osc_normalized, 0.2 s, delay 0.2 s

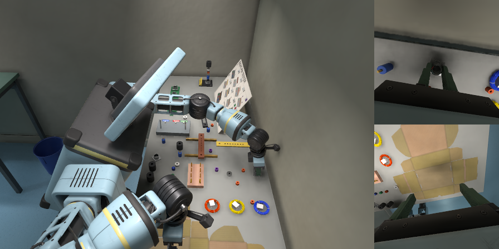R 341 -364 278, 0 0 -100, 0 -100 0, 110. L 695 94 23, 18 -2 -98, -9 -100 0, 26. Base. Camera 388 -695 983, -3 76 -65, 100 4 0

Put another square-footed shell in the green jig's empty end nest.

[0.000, 0.000, 0.000, 0.000, 0.000, 0.000, -1.00, -0.004, 0.003, 0.099, 0.000, 0.000, 0.000, 0.63, 0.000, 0.000, 0.000]
